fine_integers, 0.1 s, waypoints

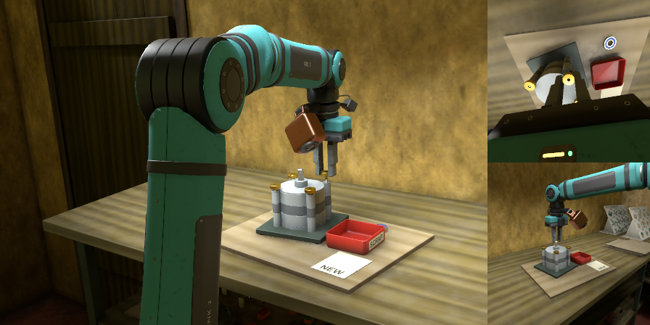R 759 94 140, 0 0 -100, -11 -99 0, 22. Camera -375 -445 509, 80 54 -26, 54 -84 -7
75938,9353,14045,-31362,1684,-10,2169

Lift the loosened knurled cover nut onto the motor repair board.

73191,7676,15188,-30010,9286,-20,42
